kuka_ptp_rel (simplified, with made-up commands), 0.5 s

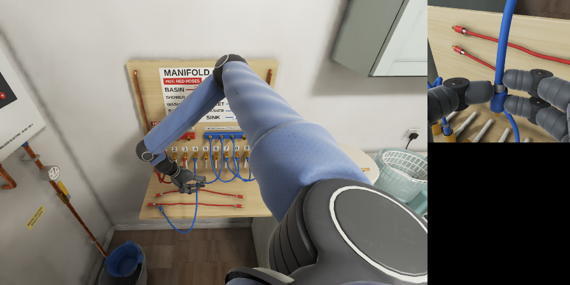R joints 96 42 -135 101 -81 -8 105, 622 -513 182, -21 -49 -85, 66 57 -49, 9, tips 0 -16 158, 15 13 160, -15 17 161. Torso joints 943. Base. Head -48 37. Camera 117 -73 973, 53 -59 -60, -74 -67 0

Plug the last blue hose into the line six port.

PTP_REL {A1 -0.87, A2 2.59, A3 -1.48, A4 -12.47, A5 3.53, A6 -0.17, A7 -14.73}
GRIP(0.0)
SET_thumb({thumb_x 0.0, thumb_y 1.0, thumb_z -1.0})
SET_index({index_x 0.0, index_y -0.9, index_z 0.0})
SET_middle({middle_x 0.0, middle_y -1.0, middle_z -1.0})
SET_torso({t1 1.7})
SET_base({forward 0.0, left 0.0, turn_left 0.05})
